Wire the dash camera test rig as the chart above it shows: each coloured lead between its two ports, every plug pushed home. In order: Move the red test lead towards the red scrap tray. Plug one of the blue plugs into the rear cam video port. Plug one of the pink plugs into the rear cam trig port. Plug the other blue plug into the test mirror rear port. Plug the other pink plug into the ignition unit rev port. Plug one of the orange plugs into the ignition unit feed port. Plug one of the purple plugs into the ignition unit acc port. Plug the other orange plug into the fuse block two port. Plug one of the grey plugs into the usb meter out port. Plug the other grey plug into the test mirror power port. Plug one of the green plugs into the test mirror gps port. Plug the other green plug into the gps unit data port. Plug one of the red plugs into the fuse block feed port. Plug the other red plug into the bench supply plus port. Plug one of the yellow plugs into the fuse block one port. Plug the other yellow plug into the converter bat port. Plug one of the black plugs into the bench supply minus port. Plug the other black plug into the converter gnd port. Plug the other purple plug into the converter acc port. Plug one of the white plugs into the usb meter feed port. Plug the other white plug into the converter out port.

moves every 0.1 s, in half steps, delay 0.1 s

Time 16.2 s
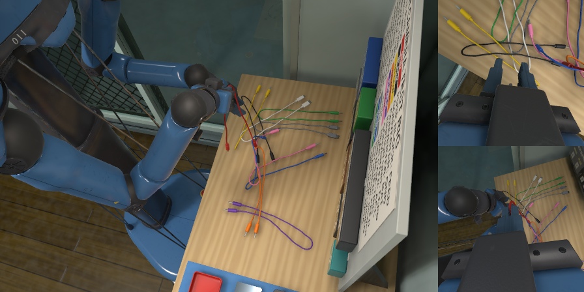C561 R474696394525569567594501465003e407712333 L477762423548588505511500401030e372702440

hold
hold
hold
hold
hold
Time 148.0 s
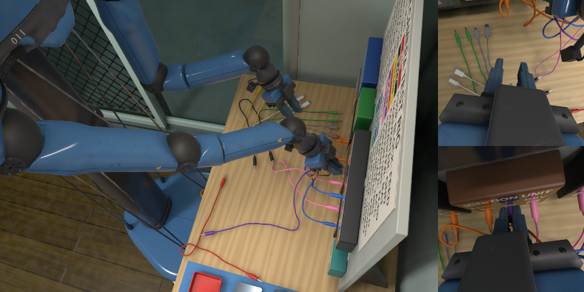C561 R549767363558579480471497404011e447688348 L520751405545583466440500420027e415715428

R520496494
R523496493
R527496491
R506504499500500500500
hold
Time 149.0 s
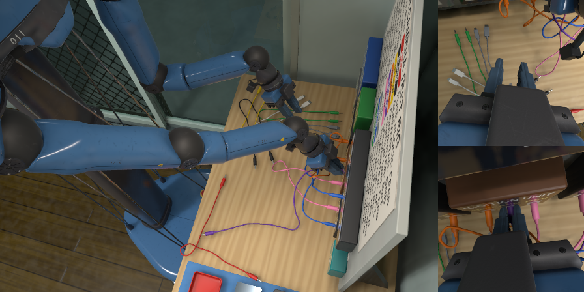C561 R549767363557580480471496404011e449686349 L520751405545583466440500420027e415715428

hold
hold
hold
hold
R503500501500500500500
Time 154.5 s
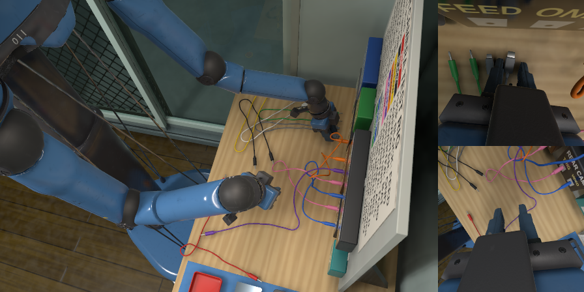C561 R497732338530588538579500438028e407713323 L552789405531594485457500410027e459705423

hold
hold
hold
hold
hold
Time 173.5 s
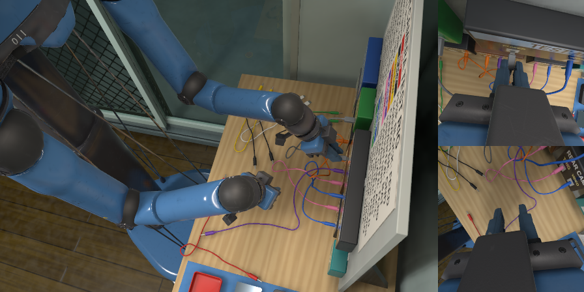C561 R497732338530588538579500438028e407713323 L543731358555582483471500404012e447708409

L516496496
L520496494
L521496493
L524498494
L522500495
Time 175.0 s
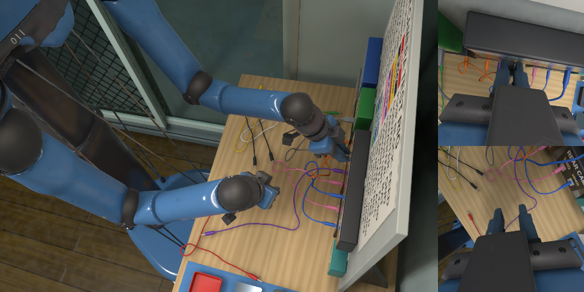C561 R497732338530588538579500438028e407713323 L547731357553583484471500404012e452706407

hold
hold
L502502499
hold
hold
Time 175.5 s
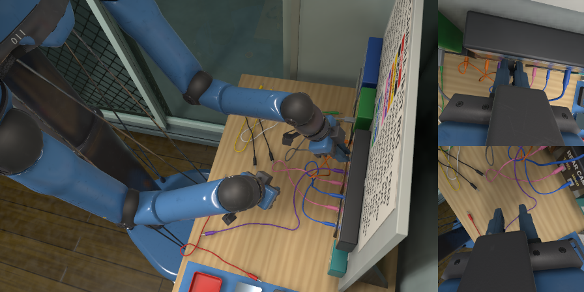C561 R497732338530588538579500438028e407713323 L547731357554583484471500404012e452706407

hold
L502502499500500500516
hold
hold
hold
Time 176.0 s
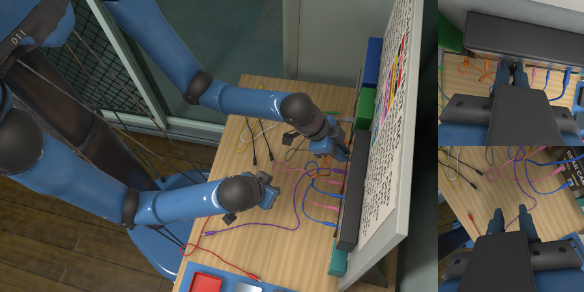C561 R497732338530588538579500438028e407713323 L547731357554583484471500404018e452706407

hold
L504502503
hold
hold
L503502501
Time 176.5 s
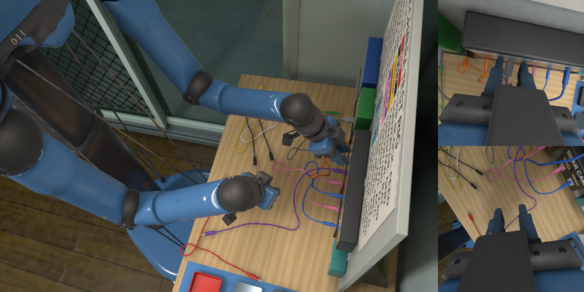C561 R497731338530588538579500438028e407713323 L547731357554583484471500404027e452706407

hold
hold
hold
hold
hold
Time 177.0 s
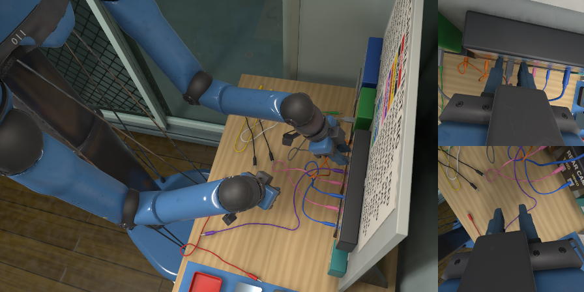C561 R497732338530588538579500438028e407713323 L547731357554583484471500404027e452706407

hold
hold
hold
R502500499500516500500 L488484506
R502500499500532500500 L468466512
R500500500500540500500 L439464520500500500497
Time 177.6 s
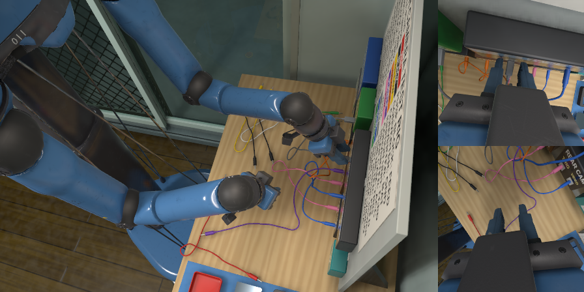C561 R497732338533588535573500432028e405713324 L546728358554583484471500404028e450707408

R499498498500542500500 L416470534
R499498498500536500500 L411486559502500504500
R498498501499524498500 L423504582503500505500
R500500500500512500500 L460526602502498508500
L494544615504496512500
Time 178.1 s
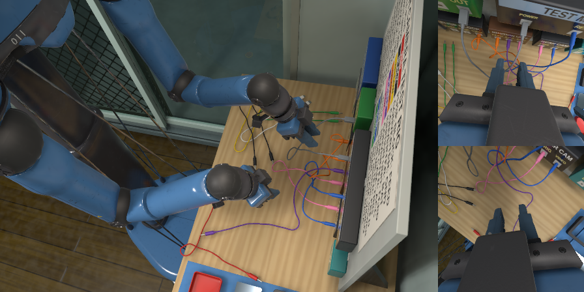C561 R497732338542588524549500413028e400714325 L525724373552584485471500404025e434713419

L511554618504494512500
L517558615504494512500
L518560612504494512500
L522562608503494510500
L531570599503492510500
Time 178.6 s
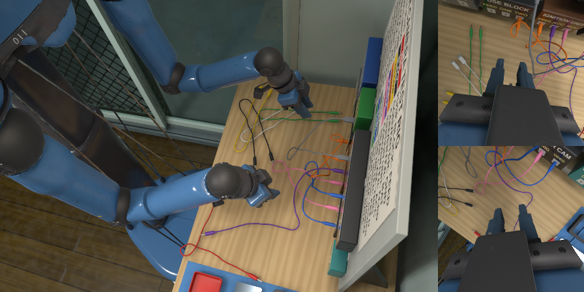C561 R498732338542588524548500413028e401714325 L530740404543589489476500403025e430714426

L540578587503492510500
L549582565503494510500
L553582542502494508500
L552576523503494505500
L549572508502494504500
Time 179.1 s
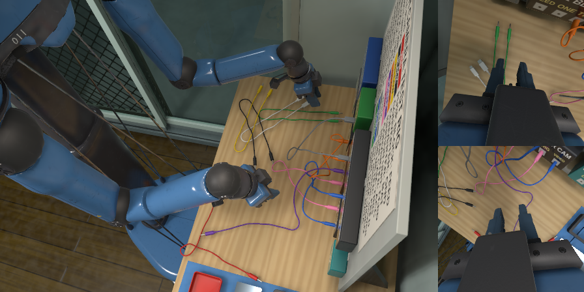C561 R497732338542588524549500413028e401714325 L542762423536593493482499402025e442712428

L546568497502496504500
L542564490
L536556483
L529550483500498500500
L520540487
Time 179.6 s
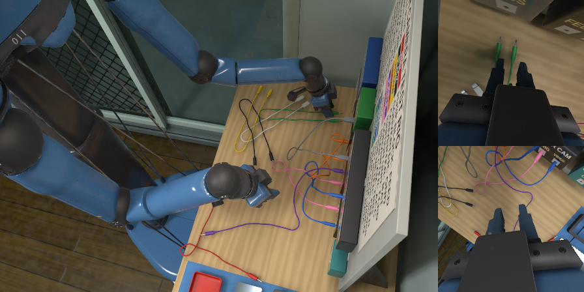C561 R497732338542588524549500413028e401714325 L553780421533594494484500401025e457706427

L512530492
L504522495
L502518499
L500518500
L500514500
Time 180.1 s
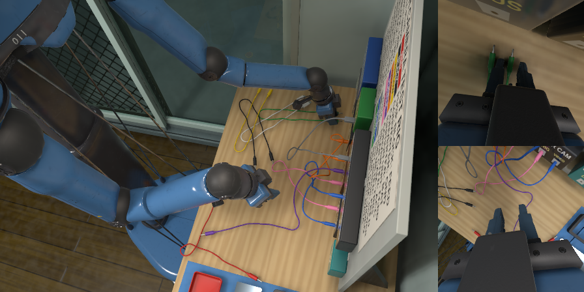C561 R497732338542588524549500413028e401714325 L556787420534594495485500401025e461704426

L500508500
hold
hold
L500500500500500500475
hold
hold
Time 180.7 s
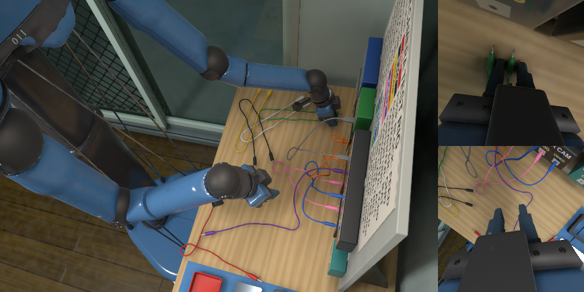C561 R497732338542588524549500413028e401714325 L556789420534594495485500401025e462704426

hold
hold
hold
hold
hold
L494490501
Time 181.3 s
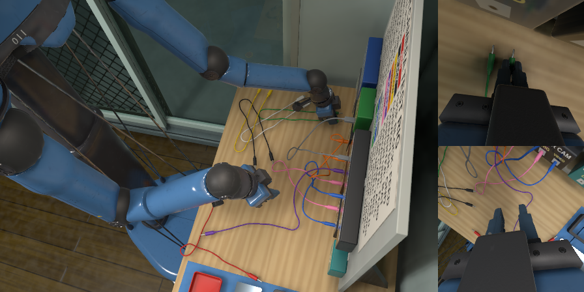C561 R497732338542588524549500413028e401714325 L556789420534594495485500401008e462704426

L488480502
L479466507
L470456507500504500500
L459452503500508500500
L448452500500514500500
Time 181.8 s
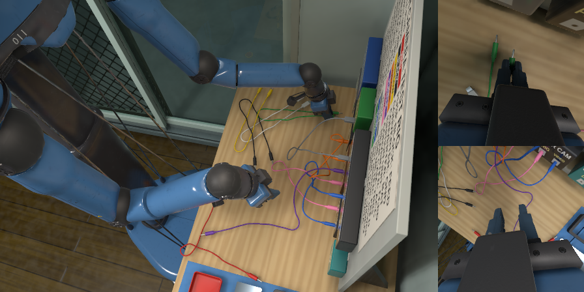C561 R497732338542588524549500413028e401714325 L549779421534594494482500402008e450709427

L435458495500524500500
L421464491500534500500
L409468486501542502500
L402468481501546502500
L401472470500550500500
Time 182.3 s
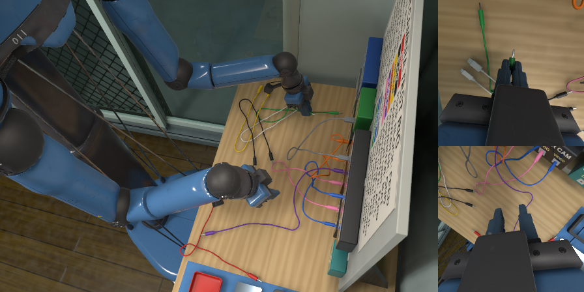C561 R497732338542588524549500413028e401714325 L526769418530594484451501413008e429714428

L403476460498554501500
L406482449498556501500
L411488440500556500500
L415494431501558502500
L419498425499560503500
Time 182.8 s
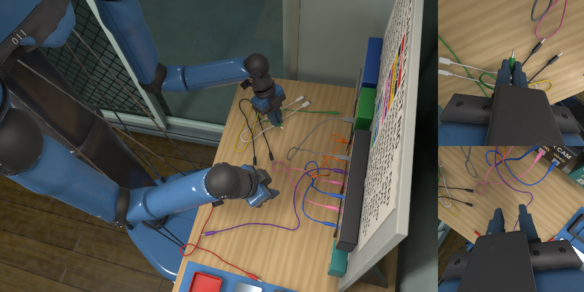C561 R497732338542588524549500413028e401714325 L501764404518594472414501448008e411715429

L424500422498558501500
L425504420498558501500
L430508417498556501500
L434514415498554501500
L439522412498550501500
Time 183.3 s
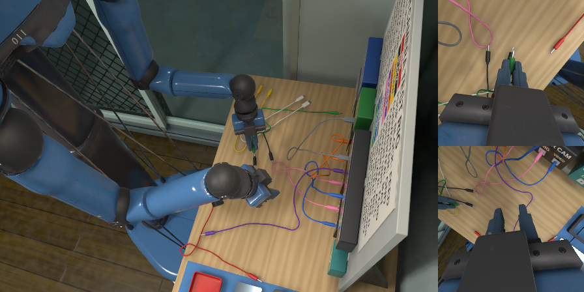C561 R497732338542588524549500413028e401714325 L481766382501594467400500499008e407714433

L445528411498548501500
L450532411498544501500
L457536412498540501500
L464546422498534501500
L471554436498528501500
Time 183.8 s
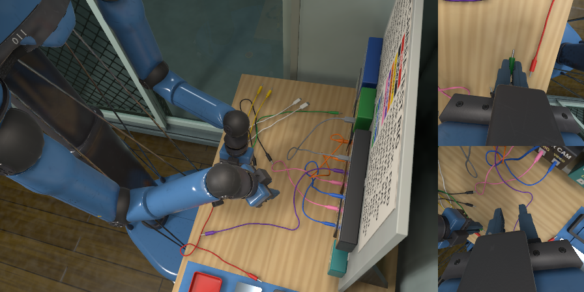C561 R497732338542588523549500413028e401714325 L469776359488594469407500537008e416715430

L482556460500518500500
L491552482500508500500
L497542495
L499530498
L500516500
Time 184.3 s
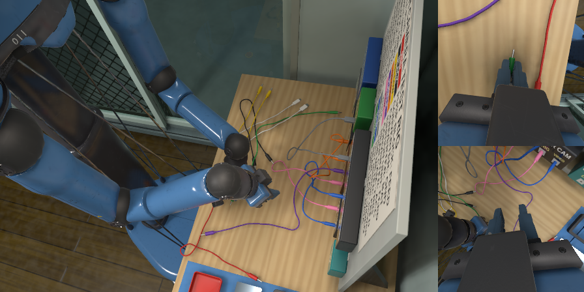C561 R497732338542588524549500413028e401714325 L466788354485594470411500545008e420715426

hold
hold
L500500500500500500515
hold
hold
hold
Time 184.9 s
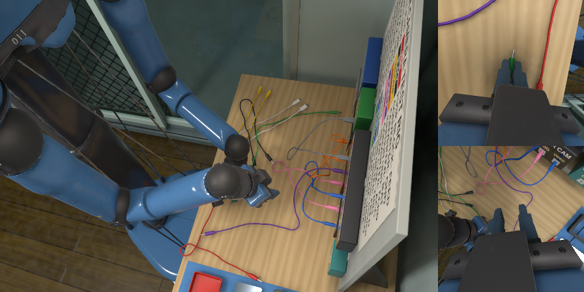C561 R497732338542588524549500413028e401714325 L466789354485594470411500545022e420715427

hold
hold
hold
hold
hold
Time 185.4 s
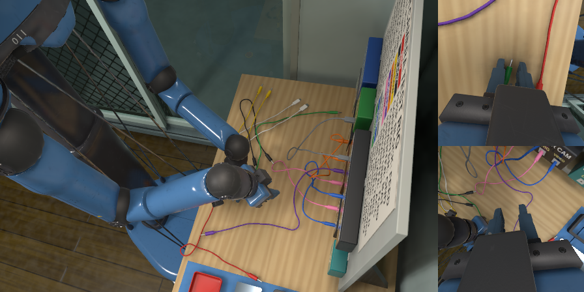C561 R497732338542588524549500413028e401714325 L466789354485594470410500545023e420715426

hold
hold
hold
hold
hold
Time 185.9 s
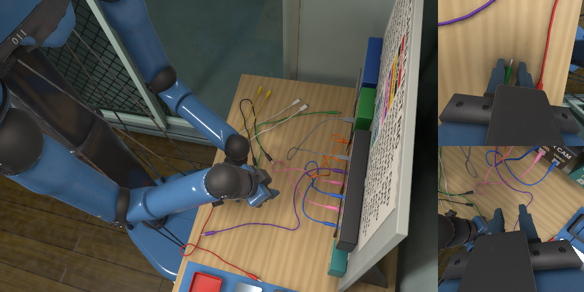C561 R497732338542588524549500413028e401714325 L466789354485594470410500545023e420715426

hold
hold
hold
hold
hold
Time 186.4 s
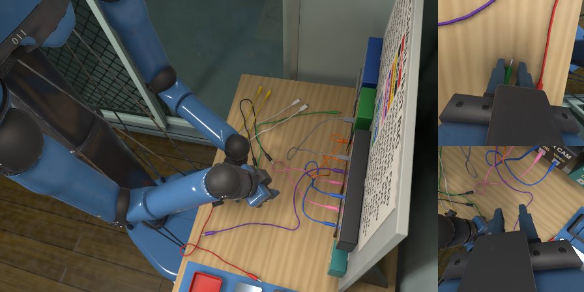C561 R497732338542588524549500413028e401714325 L466789354485594470410500545023e420715426

hold
L500480500500500500504
L505458504500496500500
L523448527498474501500
L541450553498450501500
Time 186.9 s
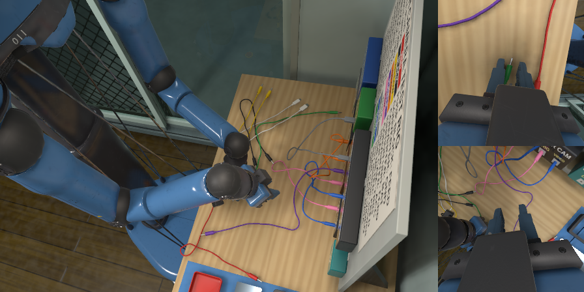C561 R497732337542588524549500413028e401714325 L467783355486594469409500541023e417715429

L555464575496430502500
L565480590496418500500
L568488598496414500500
L569488599497412499500
L570488601496412497500
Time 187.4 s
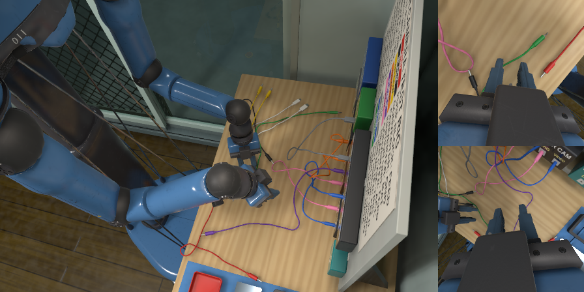C561 R497732338542588524549500413028e401714325 L484775378510593464404499472027e405714434

L568486602498412496500
L567486605498412496500
L567486607498412496500
L568488609500412496500
L569492604502412495500
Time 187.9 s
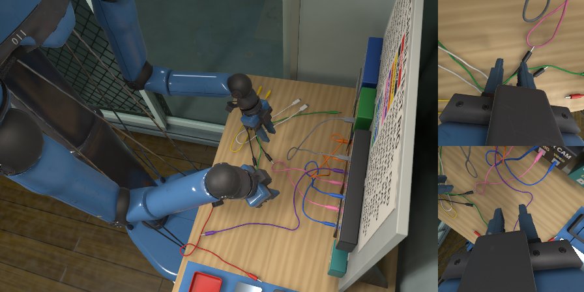C561 R497732338542588524549500413028e401714325 L502771406536591481456499410027e403714431

L576500596502410495500
L582506586502412495500
L583512574502416495500
L578516563503422496500
L560520550503438496500
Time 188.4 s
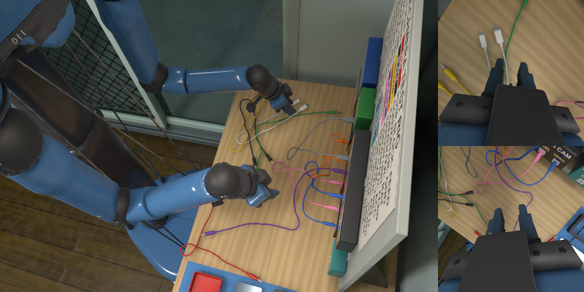C561 R497732338542588524549500413028e401714325 L523773429542589515534499406027e422715428

L538524539503458496500
L516528523502478499500
L505524509500492500500
L501514502500498500500
hold
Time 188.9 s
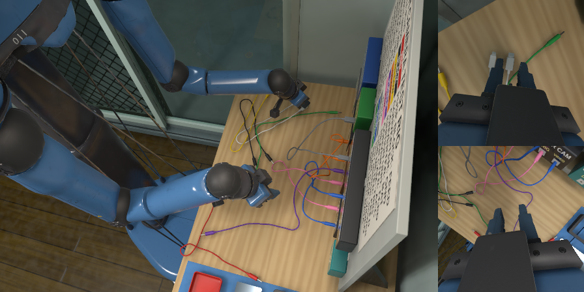C561 R497732338542588524549500413028e401714325 L531779436537589527558500419027e430714427

hold
hold
L500514500500500500495
L499526503
L499530503502498499500
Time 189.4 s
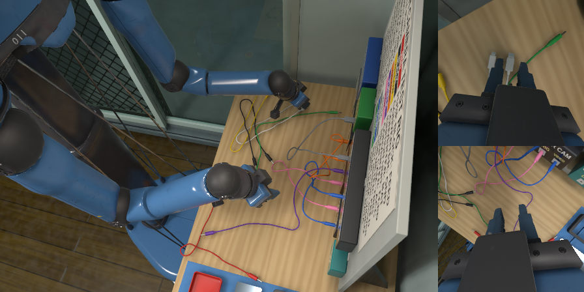C561 R497732338542588524549500413028e401714325 L531782436537589527558500419027e431714427

L499530503
L500526500
L500516500
L500508500
hold
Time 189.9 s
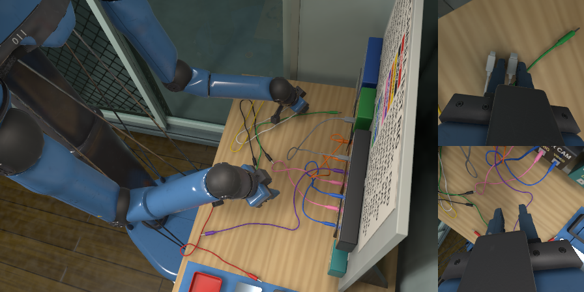C561 R497732338542588524549500413028e401714325 L531788437537588528559500419022e432714427

hold
hold
L500500500500500500478
hold
hold
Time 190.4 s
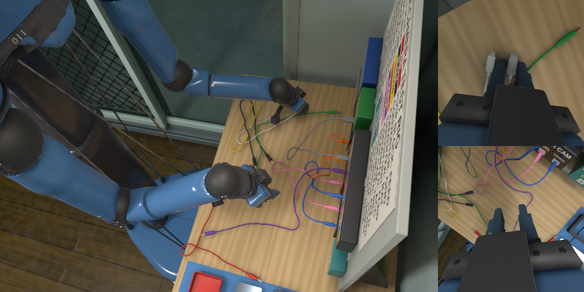C561 R497732338542588524549500413028e401714325 L531788437538588528559500419022e432714427

hold
hold
hold
hold
hold
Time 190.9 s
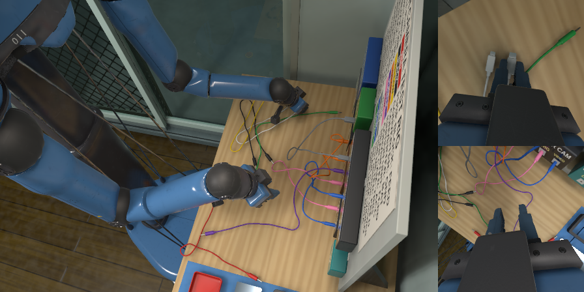C561 R497732338542588524549500413028e401714325 L531788437538588528559500419015e432714427

L499478498
L498454496500502500500
L495432489500514500500
L486422478500528500500
L474424457500548500500
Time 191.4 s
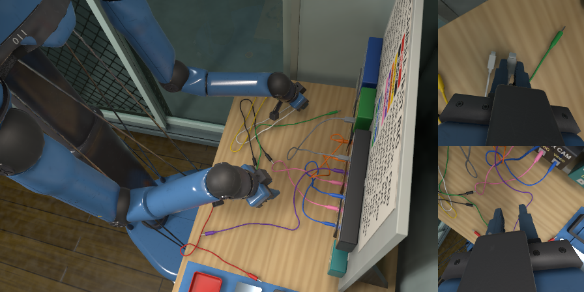C561 R498732338542588524549500413028e401714325 L530777435540588525553500415015e426715428

L463434436500568500500
L458450418498582501500
L459464407498590501500
L459478399500594500500
L459490395499592498500
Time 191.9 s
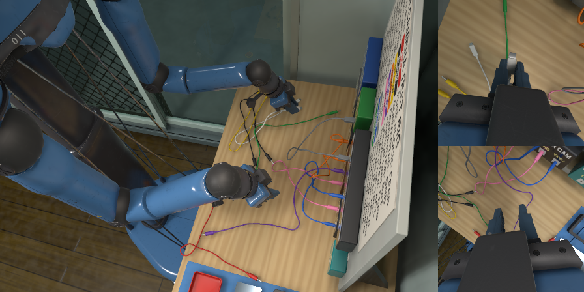C561 R497732338542588524549500413028e401714325 L519762415546589493485500401015e413715429

L456502392497588499500
L456512392498584501500
L458522393498578501500
L460530397498570501500
L462536400498564501500
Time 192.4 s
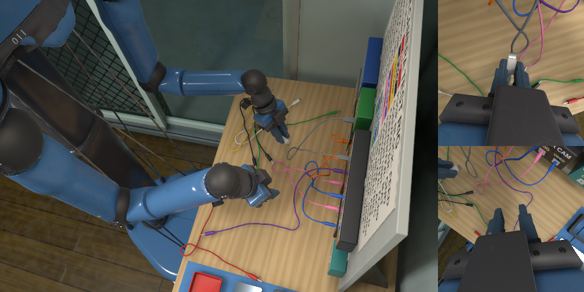C561 R497732338542588524549500413028e401714325 L508765386528588463420500440015e415715429

L464542404498560501500
L467554418498550501500
L471562436500536500500
L477562460500522500500
L484556477500514500500
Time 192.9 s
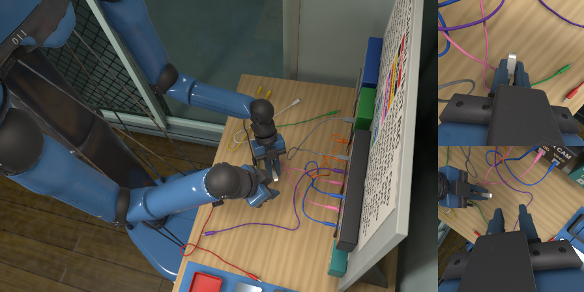C561 R497732338542588524549500413028e401714325 L499779364508589454402500481015e423715426

L488542486
L491528491500504500500
L495514496
hold
hold
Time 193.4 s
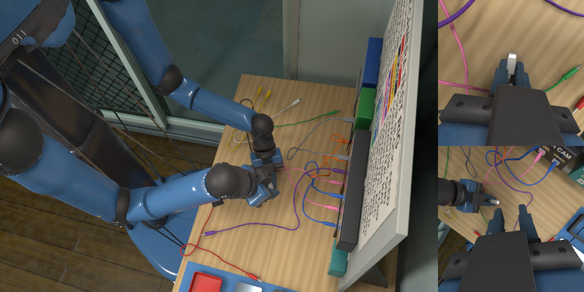C561 R497732338542588524549500413028e401714325 L497787362506588454401500487015e425715425

hold
L500500500500500500514
hold
hold
hold
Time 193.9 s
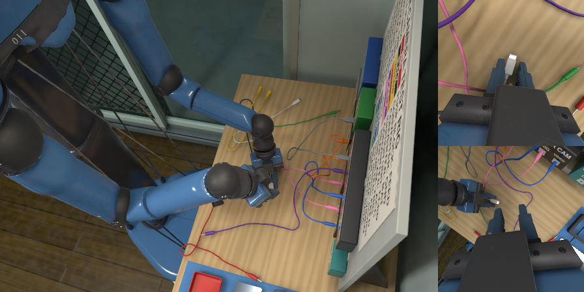C561 R497732338542588524549500413028e401714325 L497788361506588454401500487029e425715425

hold
hold
R477506499 L501476502
R451514496 L502452508500496500500
R425524494 L501438529500486500500
R406528492499500498500 L496432554500474500500
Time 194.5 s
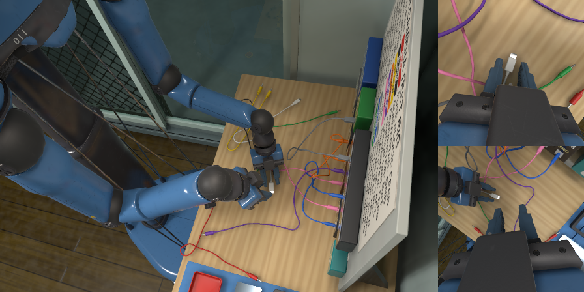C561 R488735337542588524549500413028e390715325 L497779364508588454402500482029e421715427

R397530492 L490430577503466501500
R399530491 L490434593503460501500
R403530491 L504444604504452503500
R410530492 L526456611504446503500
R425526494 L554474609506442503500
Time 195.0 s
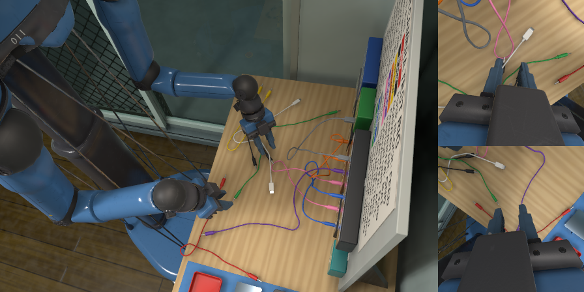C561 R461743335542587523549500413028e359711327 L498762390524590463417499444029e407714431

R439520495 L573490606507440505500
R457514495 L586498602505438504500
R471510497 L591506597505436504500
R486506498 L594510591505434506500
L598514585503434505500
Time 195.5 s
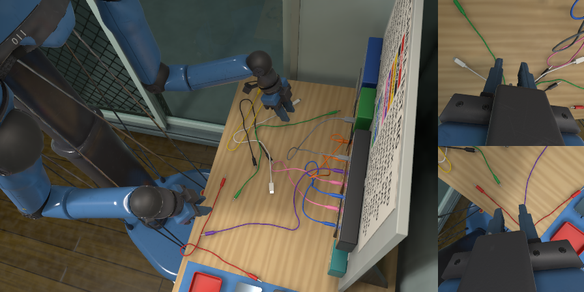C561 R450746334542588523549500413028e346705330 L521762417535592485462499408029e421715428

L598522569503438505500
L596530552503444505500
L592534534502452504500
L580536520501460502500
L565540509500470500500
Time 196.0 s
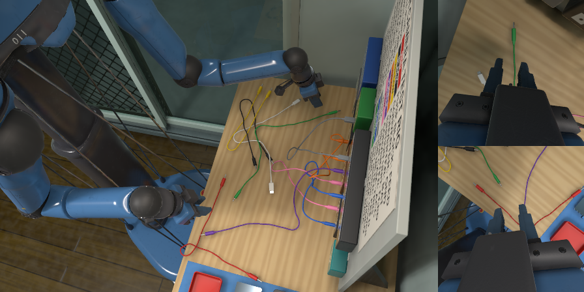C561 R450747334542588523549500413028e346705330 L546770430534594503510499401029e446711428

L554544504500478500500
L539548498502486499500
L525546492502494499500
L514540493500498500500
L508532494
